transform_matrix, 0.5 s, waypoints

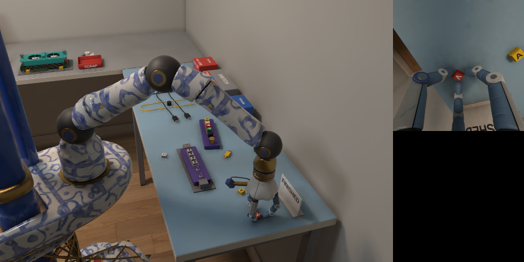R 374 -472 15, 0 -1 -100, 96 27 0, 29, tips 0 -22 147, 19 11 146, -20 11 147. Base. Camera -258 -909 806, 55 63 -55, 76 -66 1
matrix: -0.268 0.963 0.001 0.374 0.963 0.268 -0.005 -0.472 -0.005 0.000 -1.000 0.015; gripper: 0.029; thumb: 0.000 -0.022 0.147; index: 0.019 0.011 0.146; middle: -0.020 0.011 0.147
base: 0.000 0.000 0.000

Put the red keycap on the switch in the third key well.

matrix: -0.268 0.963 0.001 0.374 0.963 0.268 -0.006 -0.472 -0.006 0.000 -1.000 0.015; gripper: 0.019; thumb: 0.000 -0.017 0.147; index: 0.015 0.009 0.146; middle: -0.015 0.009 0.146
